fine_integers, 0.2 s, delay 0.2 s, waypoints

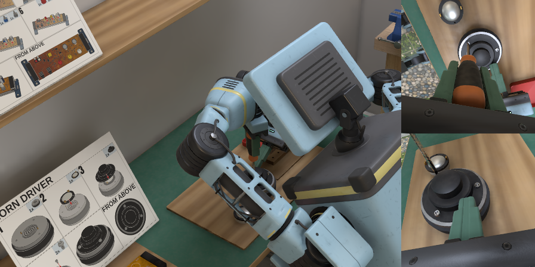R 489 -89 68, 0 85 -53, 100 1 1, 0. L 443 -12 201, -1 1 -100, 87 -50 -1, 29. Base. Camera -456 1145 1360, 55 -58 -60, -76 -64 -7
48893,-8895,6764,-15996,-16251,-8926,0,44304,-1162,20098,-27102,-15679,-5,2881,0,0,0

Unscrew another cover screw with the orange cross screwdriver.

48855,-8906,6084,-16153,-16337,-8663,0,44377,-1143,20634,-29258,-11067,33,0,6,-20,8
